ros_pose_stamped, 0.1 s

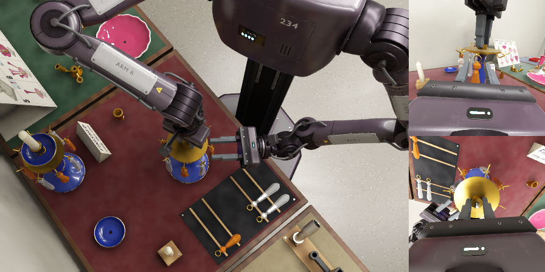R 323 -103 231, 0 -1 -100, -5 -100 0, 25. L 296 -33 180, 52 -84 14, -85 -52 0, 36. Base. Camera 656 92 1387, -30 -13 -95, -44 90 2
right_pose: {position: {x: 0.3226, y: -0.1034, z: 0.2315}, orientation: {x: 1.000, y: -0.024, z: 0.002, w: 0.002}}
right_gripper: {position: 0.0255}
left_pose: {position: {x: 0.2955, y: -0.0330, z: 0.1804}, orientation: {x: 0.573, y: -0.321, z: 0.658, w: 0.367}}
left_gripper: {position: 0.0364}
base: {forward: 0.0000, left: 0.0000, turn_left: 0.000}

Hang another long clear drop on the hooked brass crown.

right_pose: {position: {x: 0.3223, y: -0.1031, z: 0.2319}, orientation: {x: 1.000, y: -0.024, z: 0.002, w: 0.002}}
right_gripper: {position: 0.0000}
left_pose: {position: {x: 0.2878, y: -0.0170, z: 0.1761}, orientation: {x: 0.603, y: -0.319, z: 0.640, w: 0.353}}
